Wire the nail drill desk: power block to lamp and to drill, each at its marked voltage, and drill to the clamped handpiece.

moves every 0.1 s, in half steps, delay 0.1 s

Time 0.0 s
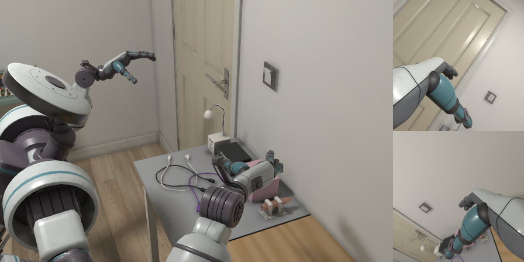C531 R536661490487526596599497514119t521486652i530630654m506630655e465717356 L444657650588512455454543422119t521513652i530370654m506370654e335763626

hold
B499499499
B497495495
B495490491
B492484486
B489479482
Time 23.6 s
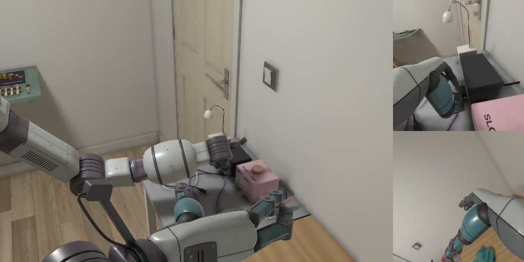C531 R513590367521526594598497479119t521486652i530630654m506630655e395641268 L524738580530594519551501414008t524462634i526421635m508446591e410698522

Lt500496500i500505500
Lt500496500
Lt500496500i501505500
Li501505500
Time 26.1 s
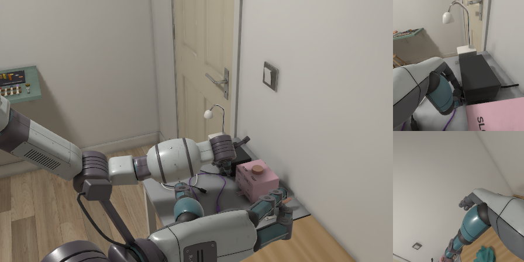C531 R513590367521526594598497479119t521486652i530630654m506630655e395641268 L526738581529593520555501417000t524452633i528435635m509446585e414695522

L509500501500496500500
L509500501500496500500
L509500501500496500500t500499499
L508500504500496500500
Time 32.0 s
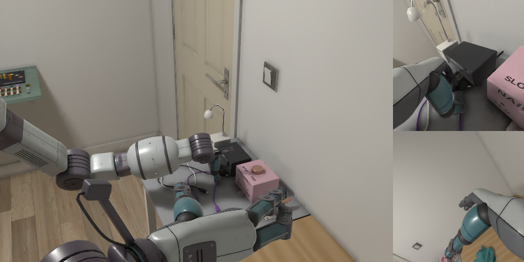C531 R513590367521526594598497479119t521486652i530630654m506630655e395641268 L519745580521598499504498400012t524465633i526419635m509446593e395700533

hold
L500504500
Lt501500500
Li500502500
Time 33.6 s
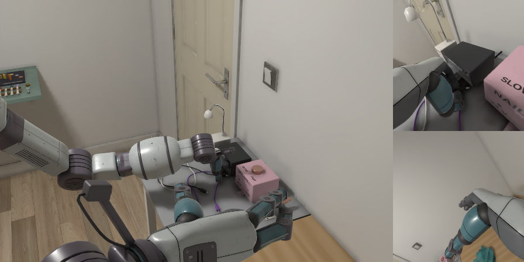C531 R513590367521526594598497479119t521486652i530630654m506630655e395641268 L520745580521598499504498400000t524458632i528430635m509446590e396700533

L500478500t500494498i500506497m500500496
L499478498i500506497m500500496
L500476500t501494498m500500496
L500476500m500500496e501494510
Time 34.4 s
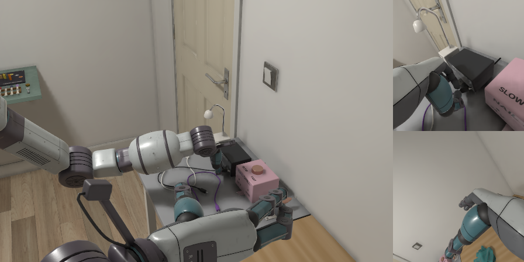C531 R513590367521526594598497479119t521486652i530630654m506630655e395641268 L520738580521598499504498400000t524457633i528431635m509446582e397699535

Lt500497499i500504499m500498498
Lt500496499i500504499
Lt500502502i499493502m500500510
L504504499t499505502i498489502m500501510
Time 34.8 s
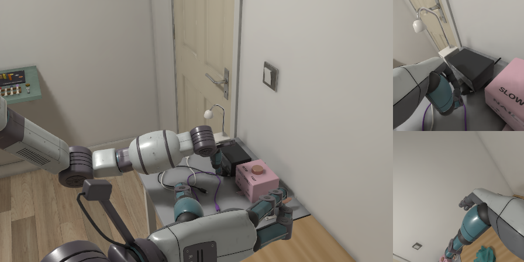C531 R513590367521526594598497479119t521486652i530630654m506630655e395641268 L520738580521598499504498400000t524452632i528435634m509445581e397699535

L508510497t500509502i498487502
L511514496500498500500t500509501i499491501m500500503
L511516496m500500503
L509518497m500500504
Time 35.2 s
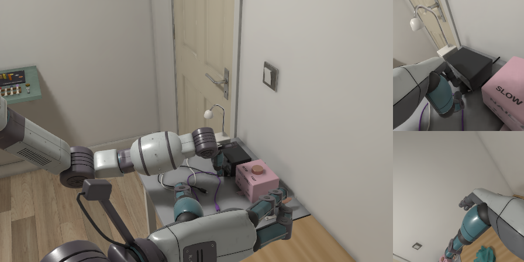C531 R513590367521526594598497479119t521486652i530630654m506630655e395641268 L522740579521598499505498400007t524462633i526422636m509446590e399698534

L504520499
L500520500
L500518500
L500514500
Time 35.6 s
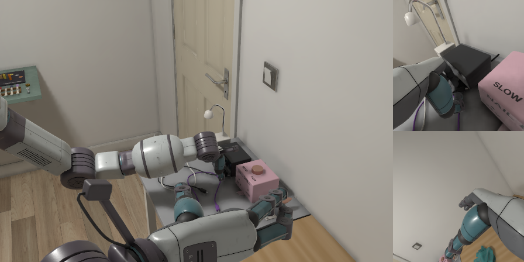C531 R513590367521526594598497479119t521486652i530630654m506630655e395641268 L523744579521598499505498400008t524463633i526422636m509446593e399699533

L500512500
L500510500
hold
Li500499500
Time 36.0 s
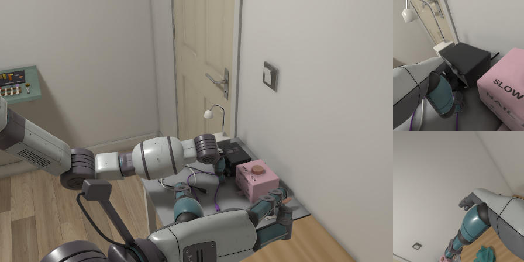C531 R513590367521526594598497479119t521486652i530630654m506630655e395641268 L523746579521598500505499400008t524463633i526422636m509446593e399699532

hold
Lt500498500i500501500
Lt500495500i500505500
L501506504
Li501505500
Lt500498500i501505500
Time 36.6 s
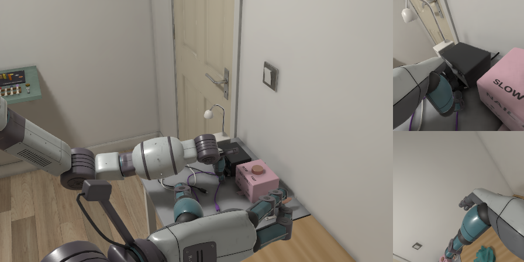C531 R513590367521526594598497479119t521486652i530630654m506630655e395641268 L523746580521598500505499400002t524458633i527426635m509446593e399699532

Lt500501500i500501500
Lt500497498i500504497m500500498
L500506500t500493496i501507495m500501496
Lt501490496i502509495
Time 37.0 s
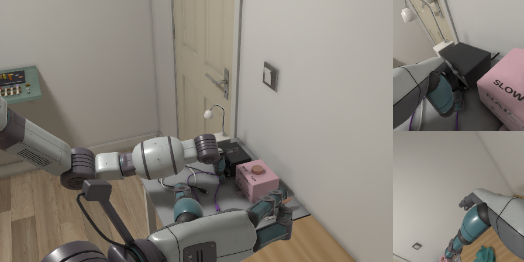C531 R513590367521526594598497479119t521486652i530630654m506630655e395641268 L523746580521598500505499400000t524458632i527428634m509446591e399699532

L497500499t501490496i502510496m500500496
L495496498m500500496
L492488496t501491497m500500496
L490482497t501495498i501506497m500500496
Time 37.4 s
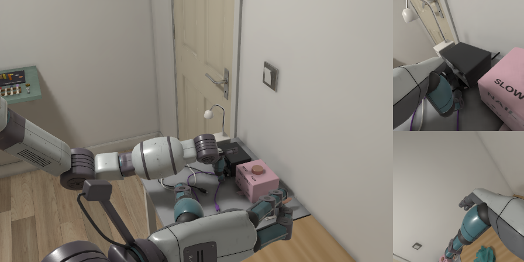C531 R513590367521526594598497479119t521486652i530630654m506630655e395641268 L522745579521598500505499400000t525457632i528429635m509446586e398699533

L488478496t500497499i500504498m500500496
L485478495m500500496
L485476495m500500496
L488476496m500499497
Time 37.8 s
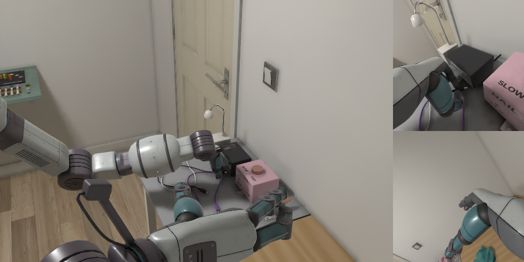C531 R513590367521526594598497479119t521486652i530630654m506630655e395641268 L520740578521598500505499400000t524457632i527429635m509446581e396700533

L492484496
L495494498
Lm500499499
hold
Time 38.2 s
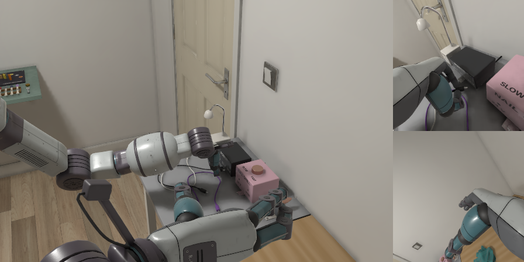C531 R513590367521526594598497479119t521486652i530630654m506630655e395641268 L518738578521598499505498400000t524457632i527429635m509445579e395700534

hold
L497488499498498501500e501496508
L495472498500496500500
L485462493500486500500
L474462488501474502500
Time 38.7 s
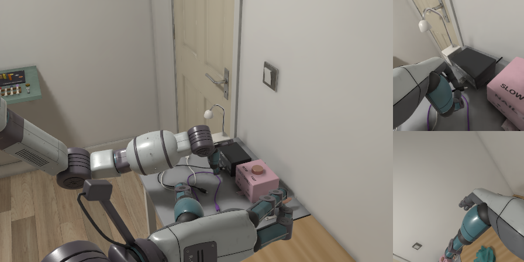C531 R513590367521526594598497479119t521486652i530630654m506630655e395641268 L518734578521598500507498400000t524457632i527429635m509445578e395700534

L464480481503458503500t501495499i501505498
L458500477503448503500t501494498i501506497
L465522481503450503500t501493497i501508496
L481528488503458503500t501492496i502509495
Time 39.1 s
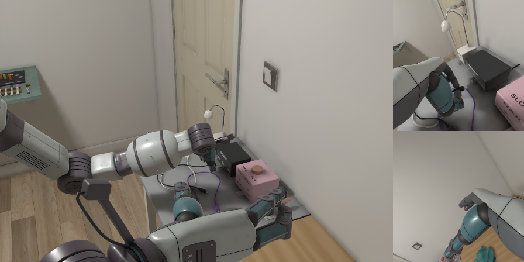C531 R513590367521526594598497479119t521486652i530630654m506630655e395641268 L510731574519598507537500407000t524457632i527429635m509445578e399702526

L497530497503472503500t501491496i502510495
L508528504
L510520503501496502500t501495498i501506497e511492500
Lt501496499i501505498
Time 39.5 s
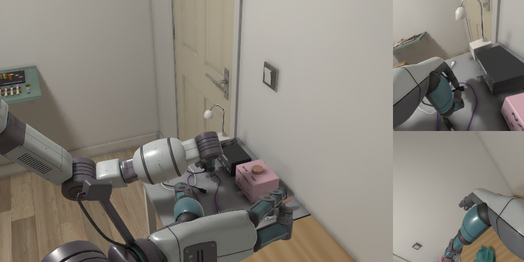C531 R513590367521526594598497479119t521486652i530630654m506630655e395641268 L509737574516598512551502414000t525457632i527429635m509445578e403702523

hold
hold
hold
L503500501
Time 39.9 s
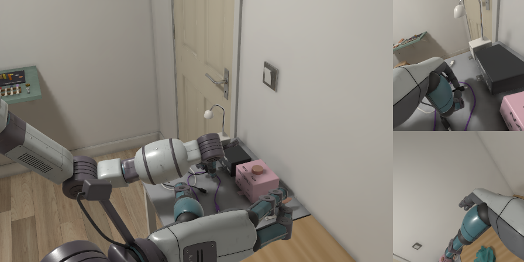C531 R513590367521526594598497479119t521486652i530630654m506630655e395641268 L509737574516598512552502415000t525457633i527429635m509445578e403701523

L520500510500502500500t501493497i501508496m500500501
L538498516500504500500t501490495i502510494
L545498518t501488494i502512493
L542500517t502486493i503514491
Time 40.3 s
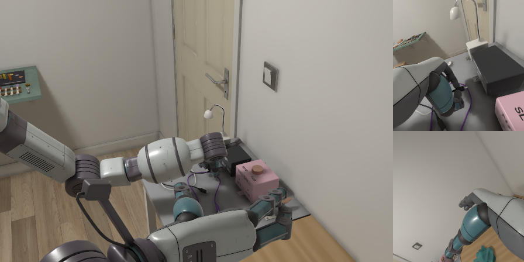C531 R513590367521526594598497479119t521486652i530630654m506630655e395641268 L513737575516598512551502414000t525457633i527429635m509445579e407699523

L535500515t502483492i503516490
L527498511502500499500t503481490i504519488
L517498507t503479488i503521486m500500499
Lt502482491i503518489m500499499
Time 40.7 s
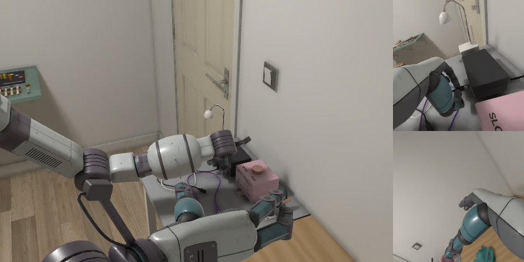C531 R513590367521526594598497479119t521486652i530630654m506630655e395641268 L521737579516598512551502414000t525457632i528429635m509445579e414694523

Lt502486493i503514491m500499497
Lt501490496i502511494m500499498
Lm500500499
Lm500500501
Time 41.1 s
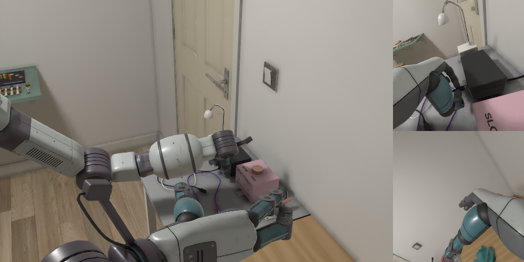C531 R513590367521526594598497479119t521486652i530630654m506630655e395641268 L522737579516598512550503414000t525457633i529429635m509443577e415693523

hold
hold
L499498498500502500500
L501496497500506500500
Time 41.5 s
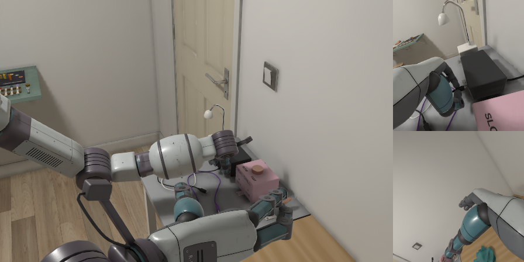C531 R513590367521526594598497479119t521486652i530630654m506630655e395641268 L522737579516598512550503414000t525457633i527429635m509443578e415694523

L504496499500506500500
hold
L504500501
L503504503
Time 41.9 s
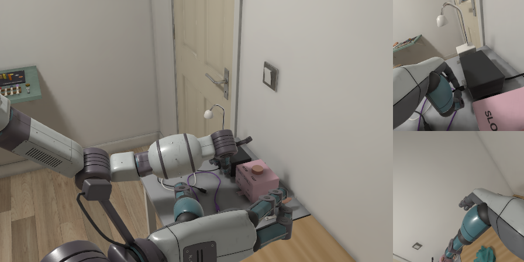C531 R513590367521526594598497479119t521486652i530630654m506630655e395641268 L522737579516598512548503412000t525457633i527429635m509443578e414694524

L505502502
L504498501
hold
L505500502500498500500t502487494i503513492m500501501
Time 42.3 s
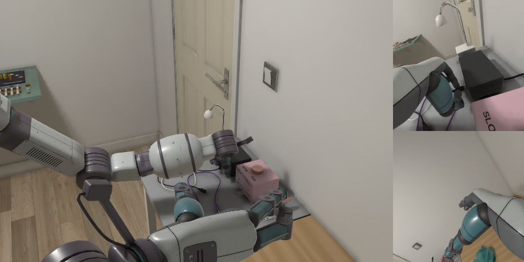C531 R513590367521526594598497479119t521486652i530630654m506630655e395641268 L523737579516598512548503412000t525457633i527429635m509443578e415693524

L507502502500496500500t502485492i503516490
L508498499500494500500t503482491i504518489
L508498499t504481489i502520487
L506502500500496500500t505479488i501522485
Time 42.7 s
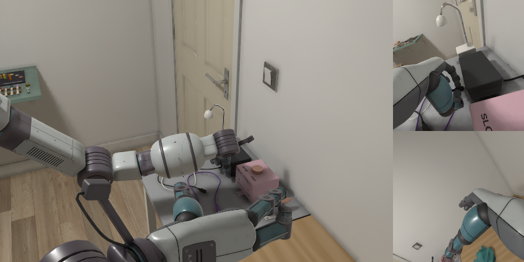C531 R513590367521526594598497479119t521486652i530630654m506630655e395641268 L524736579516598512551503414000t523456632i529429635m509444579e417692523

L505502502t505477486
hold
L503502503
hold
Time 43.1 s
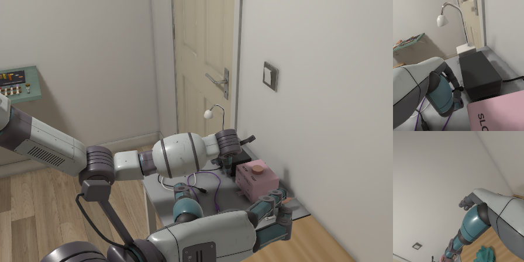C531 R513590367521526594598497479119t521486652i530630654m506630655e395641268 L524736579516598513552503414000t523456633i527429635m509444579e418691523

hold
hold
L510502503500494500500
L515502505500490500500
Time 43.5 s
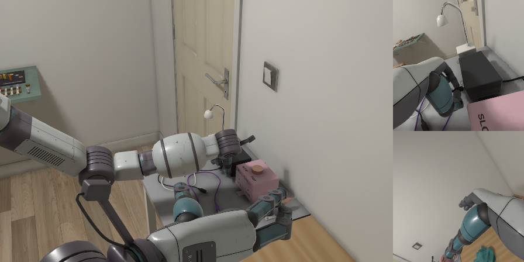C531 R513590367521526594598497479119t521486652i530630654m506630655e395641268 L524737579516598513552503415000t523456632i527429635m509444579e419691522

L515500505500498500500
L510502505500510500500t507477487
L508500506500510500500
hold
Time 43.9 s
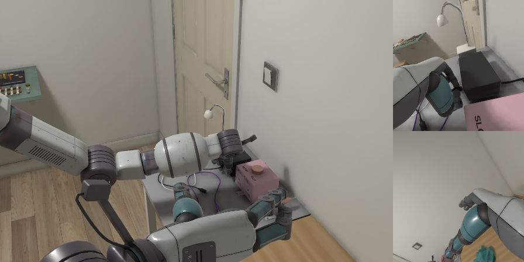C531 R513590367521526594598497479119t521486652i530630654m506630655e395641268 L525737580516598513553503415000t522455632i527428636m509444579e419691522

L510500503
hold
hold
L511500502500496500500
L511500500500490500500
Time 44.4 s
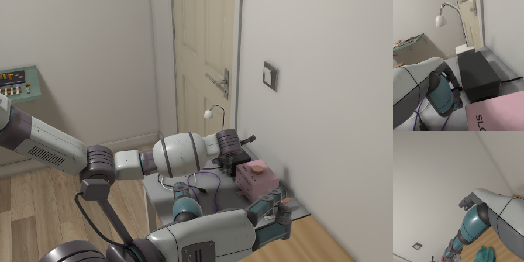C531 R512590367521526594598497479119t521486652i530630654m506630655e395641268 L525737580516598513552503415000t522455632i527428636m509444579e419691522

L513502500500486500500t505478487i505523484
L515502499498486501500
L515500501
L514500503
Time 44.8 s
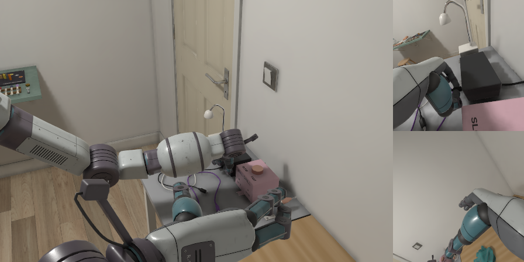C531 R512590367521526594598497479119t521486652i530630654m506630655e395641268 L526737579515598514560502420000t521454631i527428636m509444579e423688521

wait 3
L514500503
hold
L516500503
L518500504
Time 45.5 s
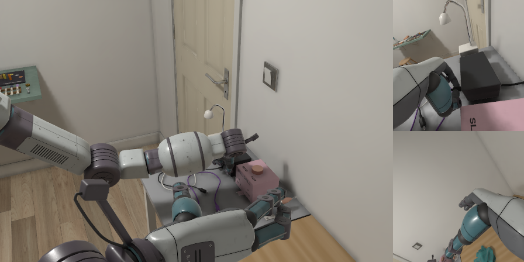C531 R512590367521526594598497479119t521486652i530630654m506630655e395641268 L526737579515598514560502420000t520454631i527428636m509444579e423688521

L521500505
L521500505
hold
hold
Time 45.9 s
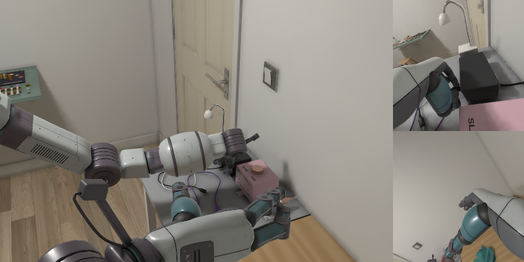C531 R512590367521526594598497479119t521486652i530630654m506630655e395641268 L526737580515598514560502420000t518453630i527428636m509444579e424687521

L507500502t507485493i504519489
L498500501500500500500t502495498i501507497
L497500499t500500499i501500500
Lt499500500i500499500
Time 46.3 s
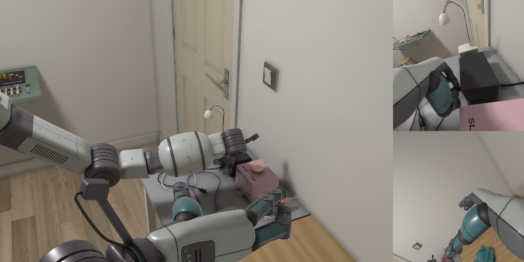C531 R513590367521526594598497479119t521486652i530630654m506630655e395641268 L526737580516598514560502420000t518454631i527428636m509444579e423688521

Lt500501500i500499500
hold
Lt501503499i500498499
L498500501499502498500t502508501i499494499m500501504
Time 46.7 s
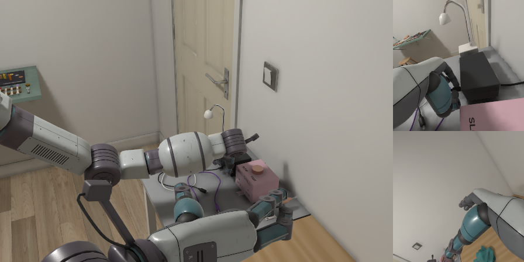C531 R513590367521526594598497479119t521486652i530630654m506630655e395641268 L526737579515598514560502420000t517455631i527425636m509444579e423688521

L489502498504508492500t505508502i499494499m500500507
L477504495508516487500t504505502i499496499m500500507e433548514
L471506491509520484500t504501502i500500499m500500508e417556517
L473502490508518482500t502500501i500501500m500500507e420548514
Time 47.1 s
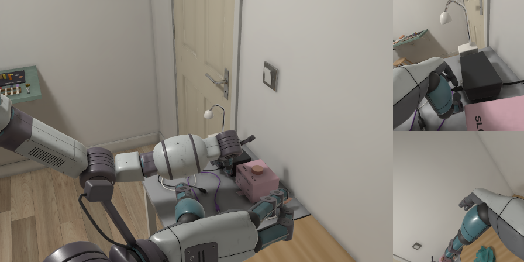C531 R513591367521526594598497479119t521486652i530630654m506630655e395641268 L523738579522596516554501416010t522463632i526419635m509445586e412696523

L483502493505512490500m500501506
hold
hold
L502504499500500500500
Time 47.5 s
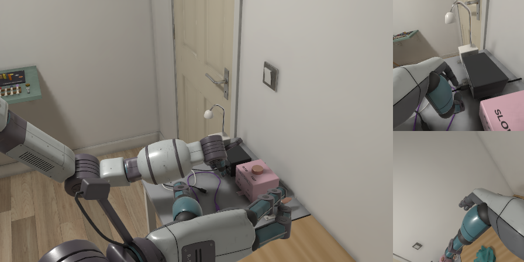C531 R512590367521526594598497479119t521486652i530630654m506630655e395641268 L521737578530594517547501412009t524463633i526420635m509446592e405700524

Lt500499500i500502500
Lt501496500i501505500
hold
Lt500496500i500505500
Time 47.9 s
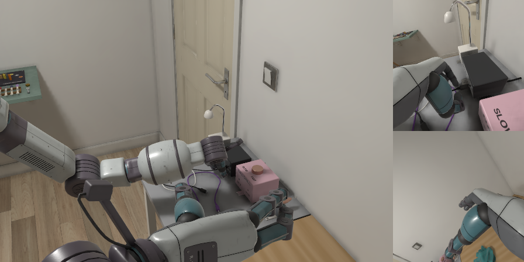C531 R513590367521526594598497479119t521486652i530630654m506630655e395641268 L521738578530594517547501412006t524461633i527423635m509446592e405700524

Li500505500
Lt500498500i500505500
Lt500497500i500505500
Lt500496500i500505500
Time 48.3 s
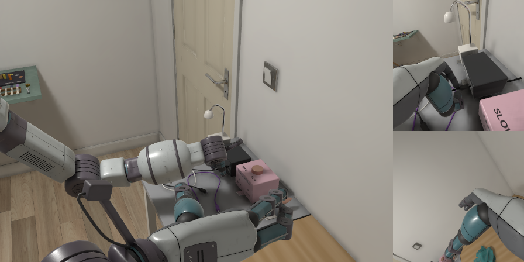C531 R513590367521526594598497479119t521486652i530630654m506630655e395641268 L521738578530594517547501412000t524458633i527429635m509446592e405700524

Lt500496500i501505500
Lt500501500i500501500
Lt501490495i502510494m500500498
Lt503480489i504519488m500500496
